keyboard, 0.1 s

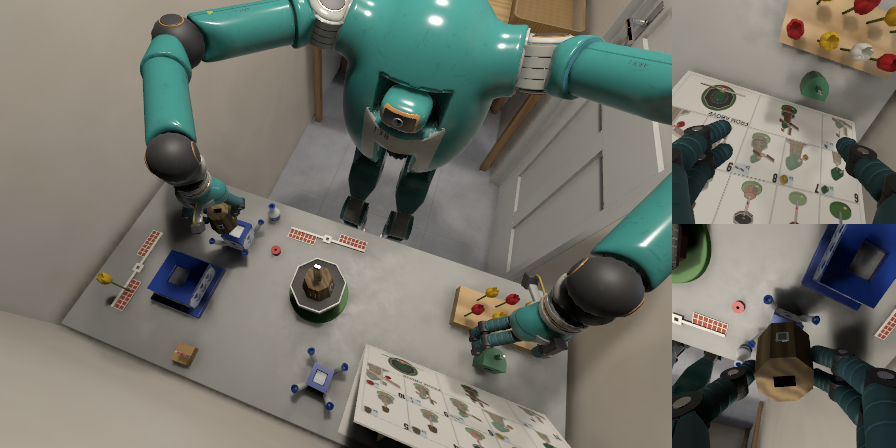R -233 625 343, -2 99 15, -99 0 -12, 42, tips 0 -30 145, 12 30 147, -12 29 147. L 322 603 69, -5 98 -19, 99 3 -10, 94, tips 0 56 145, 12 -55 147, -12 -55 147. Base. Camera 832, 3 89 46, 100 -3 0

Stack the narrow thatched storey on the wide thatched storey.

R> d25 r9 s7 e4 x15
